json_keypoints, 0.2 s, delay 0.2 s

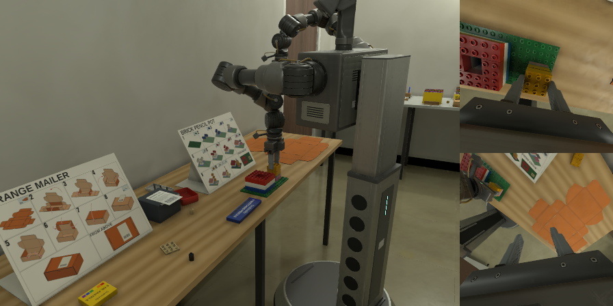R 439 -120 400, 0 0 -100, 93 -36 0, 55. L 303 89 76, 0 0 -100, 24 -97 0, 46. Base. Camera -629 1229 633, 69 -64 -32, -69 -73 -3
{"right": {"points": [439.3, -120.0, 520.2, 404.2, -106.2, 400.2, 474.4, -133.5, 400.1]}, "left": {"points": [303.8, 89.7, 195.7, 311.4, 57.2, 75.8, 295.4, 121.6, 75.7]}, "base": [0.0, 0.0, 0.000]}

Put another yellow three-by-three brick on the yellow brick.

{"right": {"points": [439.5, -119.6, 520.1, 404.4, -105.9, 400.1, 474.5, -133.3, 400.1]}, "left": {"points": [303.8, 89.4, 182.7, 310.4, 62.2, 62.7, 296.7, 116.9, 62.7]}}
